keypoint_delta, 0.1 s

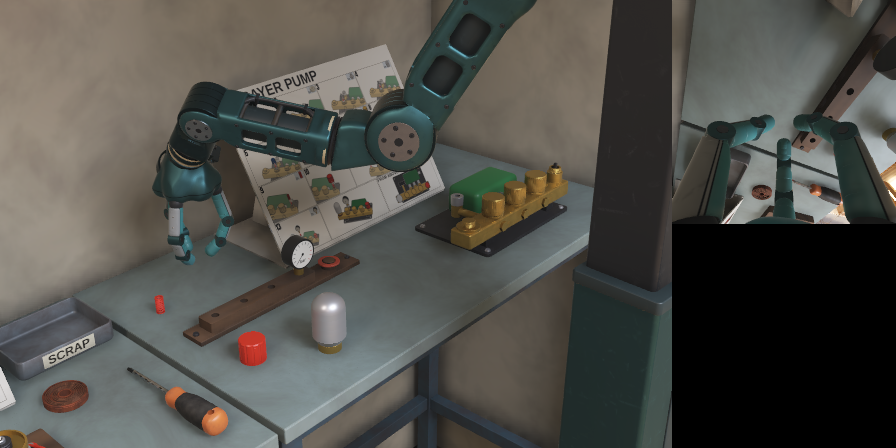R -232 615 1200, 1 100 0, 67 0 -74, 27, tips 0 -22 152, 19 11 152, -19 11 152. Base. Camera 707, -1 44 90, 100 3 0

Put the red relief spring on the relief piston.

R458511480496500496501500501t500500500i500500500m500500500 B500500500
